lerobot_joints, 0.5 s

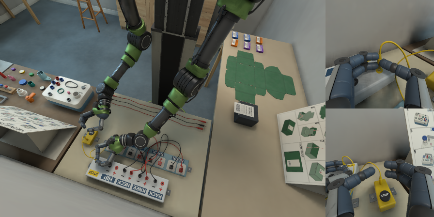R joints 24 -23 87 107 -51 -29, 476 -284 112, 96 -27 -7, -26 -96 4, 18, tips 0 -18 130, 12 17 131, -12 17 131. L joints -32 19 38 114 -43 -37, 592 -176 70, 85 -50 -16, -52 -85 -8, 0, tips 0 8 126, 12 -9 131, -12 -9 131. Torso joints 731. Base. Camera 664 124 810, -52 -10 -85, -28 96 6
{"right_j1.pos": 23.8, "right_j2.pos": -23.3, "right_j3.pos": 87.3, "right_j4.pos": 106.6, "right_j5.pos": -51.2, "right_j6.pos": -29.5, "right_grip.pos": 14, "right_thumb_x.pos": 0.0, "right_thumb_y.pos": -18.0, "right_thumb_z.pos": 129.7, "right_index_x.pos": 11.5, "right_index_y.pos": 16.7, "right_index_z.pos": 130.6, "right_middle_x.pos": -11.5, "right_middle_y.pos": 17.1, "right_middle_z.pos": 130.6, "left_j1.pos": -32.1, "left_j2.pos": 18.6, "left_j3.pos": 38.3, "left_j4.pos": 113.9, "left_j5.pos": -42.6, "left_j6.pos": -36.9, "left_grip.pos": 0, "left_thumb_x.pos": 0.0, "left_thumb_y.pos": 7.7, "left_thumb_z.pos": 126.3, "left_index_x.pos": 11.5, "left_index_y.pos": -9.5, "left_index_z.pos": 130.7, "left_middle_x.pos": -11.5, "left_middle_y.pos": -9.0, "left_middle_z.pos": 130.9, "t1.pos": 730.6, "forward.pos": 0.0, "left.pos": 0.0, "turn_left.pos": 0.0}

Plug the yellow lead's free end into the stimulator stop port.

{"right_j1.pos": 23.8, "right_j2.pos": -23.3, "right_j3.pos": 87.4, "right_j4.pos": 106.5, "right_j5.pos": -51.1, "right_j6.pos": -29.3, "right_grip.pos": 14, "right_thumb_x.pos": 0.0, "right_thumb_y.pos": -17.8, "right_thumb_z.pos": 129.6, "right_index_x.pos": 11.5, "right_index_y.pos": 16.6, "right_index_z.pos": 130.7, "right_middle_x.pos": -11.5, "right_middle_y.pos": 16.9, "right_middle_z.pos": 130.7, "left_j1.pos": -32.2, "left_j2.pos": 19.2, "left_j3.pos": 36.5, "left_j4.pos": 115.8, "left_j5.pos": -43.0, "left_j6.pos": -39.2, "left_grip.pos": 0, "left_thumb_x.pos": 0.0, "left_thumb_y.pos": -3.3, "left_thumb_z.pos": 118.8, "left_index_x.pos": 11.5, "left_index_y.pos": 1.6, "left_index_z.pos": 123.2, "left_middle_x.pos": -11.5, "left_middle_y.pos": 2.0, "left_middle_z.pos": 123.4, "t1.pos": 730.1, "forward.pos": -0.1, "left.pos": 0.1, "turn_left.pos": 0.0}
